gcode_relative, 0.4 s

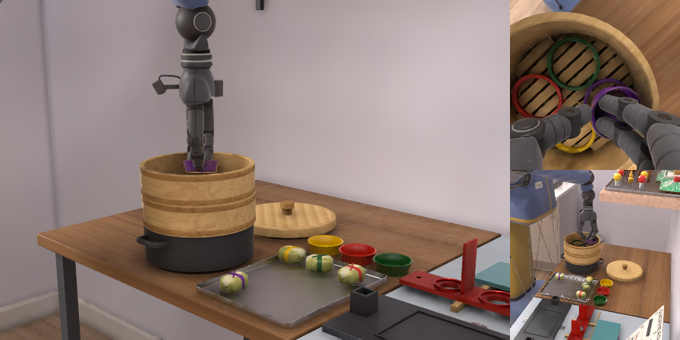R 604 -236 193, 0 0 -100, 61 79 0, 5, tips 0 -14 176, 15 14 177, -15 12 178. Base. Camera -120 -1376 471, 59 78 -22, 80 -60 -1

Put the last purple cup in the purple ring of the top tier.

G91 G1 X-2.1 Y-2.1 Z-20.2 A0.0 B0.0 C0.0 S0.0
